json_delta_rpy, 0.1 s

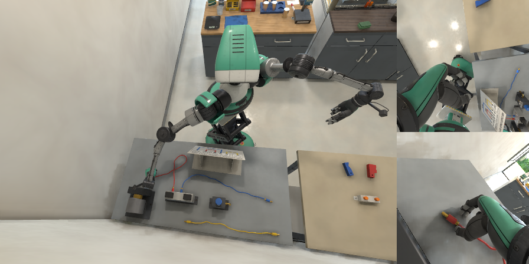R -34 -744 16, -1 -3 -100, -94 33 0, 30, tips 15 24 124, 23 69 125, 6 69 125, -10 41 66, -21 39 60. L 506 231 408, -30 -82 -49, -8 -49 87, 29, tips 15 -25 125, 24 -69 126, 7 -69 126, -10 -40 66, -21 -39 59. Base. Camera 500 -535 1355, -39 18 -90, 62 77 -11

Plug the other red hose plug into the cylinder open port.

{"right": {"position": {"x": 1.1, "y": -4.5, "z": 1.3}, "rotation": {"roll": 0.4, "pitch": -0.3, "yaw": -0.6}}}
